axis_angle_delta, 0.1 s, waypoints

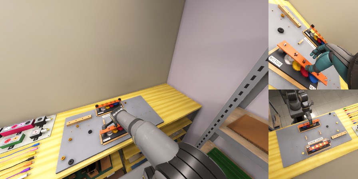R 413 78 110, 0 0 -100, 100 -2 0, 34, tips 13 16 105, 20 63 106, 5 63 106. Base. Camera 19 121 625, 76 -35 -55, -42 -91 0

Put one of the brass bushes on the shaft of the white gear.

position: 1.7 7.6 0.7; rotation: -0.96 -0.28 0.04 1.0; thumb: -0.1 -0.1 0.0; index: 0.0 0.1 0.0; middle: 0.0 0.0 0.0
